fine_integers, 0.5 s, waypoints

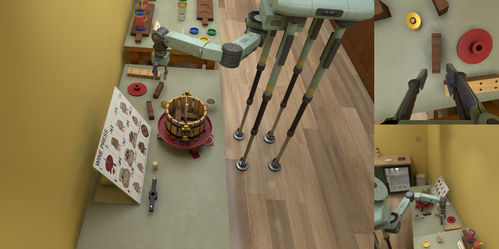R 731 177 91, 0 2 -100, 98 -22 0, 42. Base. Camera 615 1498 1180, -3 -67 -74, -100 -3 6
73121,17719,9062,-24446,-19505,-250,4213,0,0,0

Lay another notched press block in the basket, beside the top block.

73198,17748,2703,-24450,-19502,-267,4213,1,12,1
